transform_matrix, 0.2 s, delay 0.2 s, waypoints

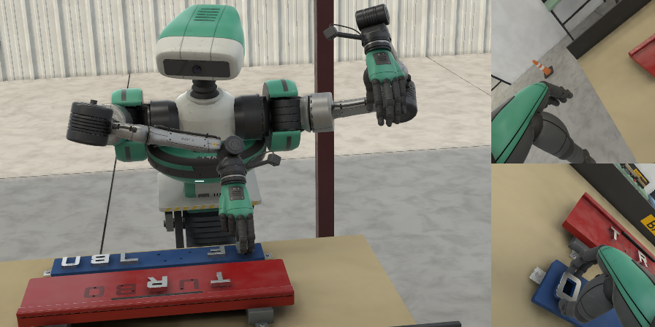R 444 56 40, 0 0 -100, 100 0 0, 40, tips 15 19 124, 24 74 125, 7 74 125, -10 42 56, -22 41 51. L 447 361 332, 0 0 -100, -100 0 0, 96, tips 15 12 123, 21 -106 124, 4 -106 125, -13 -107 122, -28 -104 102. Base. Camera 2116 -98 811, -94 9 -32, 11 99 -4
right matrix: 0.000 1.000 0.002 0.444 1.000 0.000 0.003 0.056 0.003 0.002 -1.000 0.040; gripper: 0.040; thumb: 0.015 0.019 0.124; index: 0.024 0.074 0.125; middle: 0.007 0.074 0.125; ring: -0.010 0.042 0.056; little: -0.022 0.041 0.051
left matrix: 0.001 -1.000 -0.002 0.447 -1.000 -0.001 -0.001 0.361 0.001 0.002 -1.000 0.332; gripper: 0.096; thumb: 0.015 0.012 0.123; index: 0.021 -0.106 0.124; middle: 0.004 -0.106 0.125; ring: -0.013 -0.107 0.122; little: -0.028 -0.104 0.102
base: 0.000 0.000 0.000

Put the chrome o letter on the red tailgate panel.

right matrix: -0.002 1.000 0.009 0.452 1.000 0.002 0.005 0.035 0.005 0.009 -1.000 0.070; gripper: 0.026; thumb: 0.017 0.042 0.119; index: 0.023 0.061 0.123; middle: 0.006 0.060 0.121; little: -0.021 0.040 0.052
left matrix: 0.000 -1.000 -0.001 0.446 -1.000 0.000 -0.001 0.362 0.001 0.001 -1.000 0.332
